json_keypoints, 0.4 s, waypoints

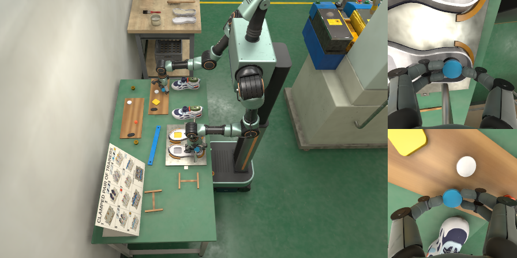R 527 -264 887, 0 0 -100, 51 -86 0, 29, tips 0 -25 129, 12 22 130, -12 22 130. L 292 237 899, -16 0 -99, -99 -2 16, 29, tips 0 25 129, 12 -22 130, -12 -22 130. Base. Camera 345 1001 2323, -2 -54 -84, -100 1 2
{"right": {"points": [527.1, -264.0, 1006.8, 514.9, -243.1, 886.7, 540.1, -285.7, 886.9], "thumb": [0.0, -24.7, 129.2], "index": [11.5, 21.7, 130.3], "middle": [-11.5, 22.0, 130.2]}, "left": {"points": [311.0, 237.2, 1017.8, 267.7, 236.7, 903.2, 316.4, 237.5, 895.4], "thumb": [0.0, 24.8, 129.0], "index": [11.5, -21.8, 130.1], "middle": [-11.5, -21.6, 130.1]}, "base": [0.0, 0.0, 0.000]}

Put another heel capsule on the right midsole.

{"right": {"points": [527.4, -263.9, 1006.6, 519.0, -249.5, 886.5, 536.6, -279.3, 886.6], "thumb": [0.0, -22.0, 128.6], "index": [11.5, 19.7, 129.7], "middle": [-11.5, 20.0, 129.7]}, "left": {"points": [310.7, 237.2, 1013.4, 269.4, 236.7, 898.5, 314.6, 237.4, 891.3], "thumb": [0.0, 23.8, 129.0], "index": [11.5, -19.9, 129.5], "middle": [-11.5, -19.6, 129.5]}}
